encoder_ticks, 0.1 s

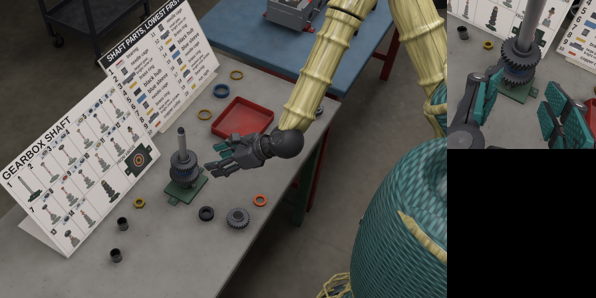R joints 137 12 52 135 47 53 123, 600 105 150, 72 28 -64, 36 -93 -1, 58. Torso joints 501. Base. Camera 48 746 1223, 41 -49 -77, -77 -64 0
3612,2190,2636,3586,2583,2649,3451,58,501,0,0,2048

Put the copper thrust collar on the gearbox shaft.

3607,2147,2653,3609,2638,2748,3536,58,501,0,0,2048
